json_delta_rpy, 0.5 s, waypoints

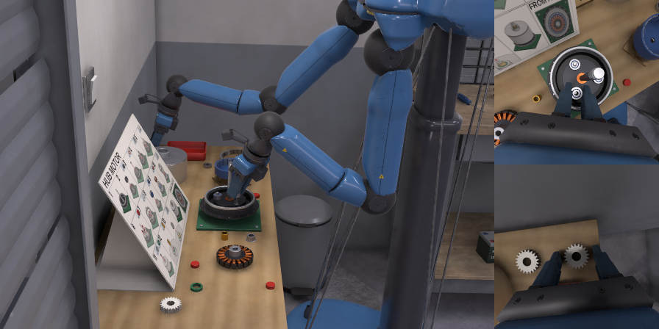R 689 -356 16, 37 2 -93, 5 -100 0, 59. L 413 126 92, 33 -27 -91, -63 -78 0, 21. Base. Camera 434 1633 838, -3 -91 -41, -100 2 3

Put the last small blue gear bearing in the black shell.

{"right": {"position": {"x": 0.7, "y": 0.0, "z": -1.6}}, "left": {"position": {"x": 0.8, "y": -0.1, "z": -15.7}, "grip": 0.00}, "base": {"forward": -0.1, "left": 0.0, "turn_left": 0.0}}
